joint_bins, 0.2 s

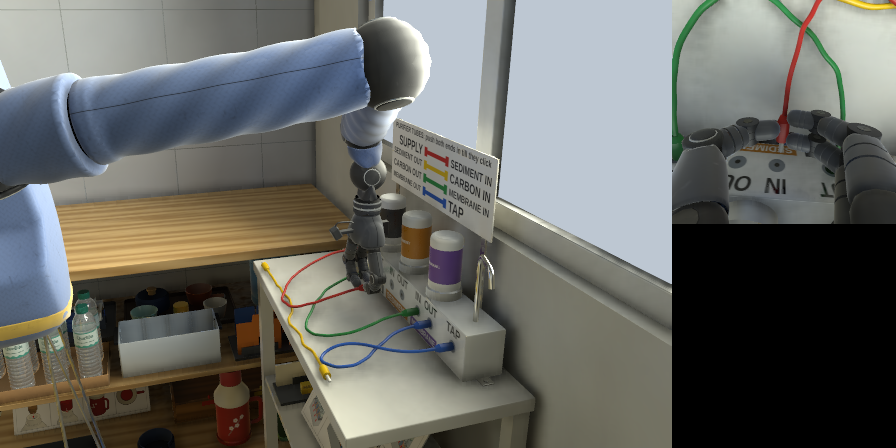R joints 104 27 -118 101 -67 9 80, 766 -116 49, -1 0 -100, 13 99 0, 7, tips 0 -16 158, 15 13 161, -15 13 160. Torso joints 576. Base. Camera 111 -1188 641, 45 83 -33, 88 -48 0

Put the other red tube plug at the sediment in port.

127 127 128 125 128 128 127 0 128 128 128 128 128 128 128 128 128 128 128 128 128
